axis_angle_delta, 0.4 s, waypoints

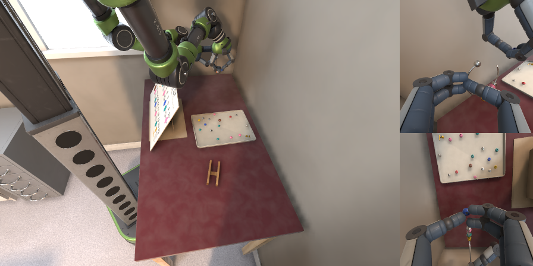R 574 -30 226, -3 -16 -99, -87 49 -5, 2, tips 0 -10 129, 12 11 131, -12 6 129. L 629 64 231, 63 -77 -14, -72 -51 -47, 0, tips 0 3 129, 12 -6 132, -12 -6 132. Base. Camera -38 -600 732, 42 49 -77, 78 -63 2

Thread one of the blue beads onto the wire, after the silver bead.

right position: 2.5 4.9 2.4; rotation: -0.17 0.17 0.97 11.4; gripper: 0.0; thumb: 0.0 0.3 -0.2; index: 0.0 -0.4 -0.2; middle: 0.0 0.0 -0.1
left position: 0.0 0.0 -0.1; rotation: -0.96 0.26 0.03 0.3; thumb: 0.0 -0.4 -0.2; index: 0.0 0.4 -0.3; middle: 0.0 0.5 -0.3
base: 0.0 0.0 0.0
